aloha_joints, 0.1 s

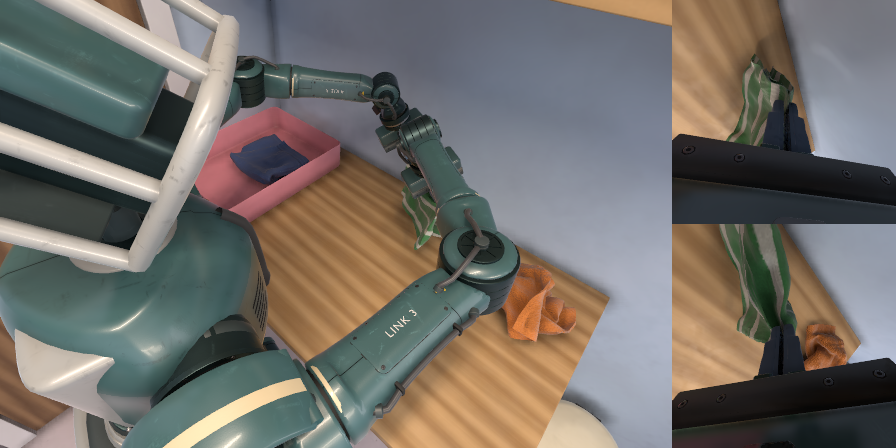R joints 95 -3 -95 62 -109 79 -6, 599 59 938, 46 -5 -89, 85 -27 46, 2. L joints 97 37 -102 70 -84 58 103, 656 215 926, 40 -21 -89, 85 -27 45, 4. Torso joints 330. Base. Camera 78 -320 1475, 38 58 -72, 85 -53 2
[1.698, 0.646, -1.777, 1.217, -1.464, 1.013, 1.804, 0.03, 1.663, -0.049, -1.659, 1.087, -1.907, 1.380, -0.106, 0.02, 0.330, 0.000, 0.000, 0.000]

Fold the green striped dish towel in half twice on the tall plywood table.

[1.692, 0.666, -1.795, 1.262, -1.546, 0.917, 1.948, 0.00, 1.654, -0.045, -1.687, 1.060, -1.959, 1.297, -0.197, 0.00, 0.330, 0.000, 0.000, 0.000]
